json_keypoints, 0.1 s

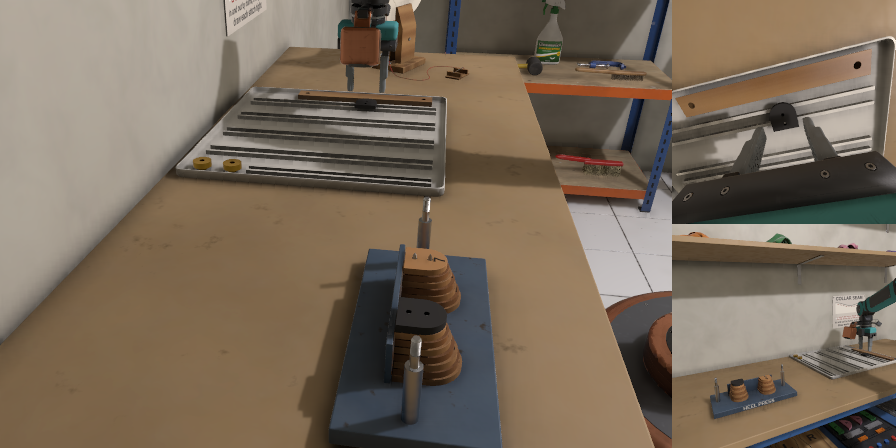R 751 -247 856, 0 0 -100, -100 -3 0, 52. Camera 589 957 1213, 16 -86 -48, -98 -18 1
{"arm": {"points": [751.2, -247.2, 976.2, 787.2, -246.1, 856.2, 715.1, -247.9, 856.3]}}

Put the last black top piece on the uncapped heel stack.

{"arm": {"points": [751.5, -247.2, 968.8, 787.4, -246.1, 848.7, 715.4, -247.9, 848.8]}}
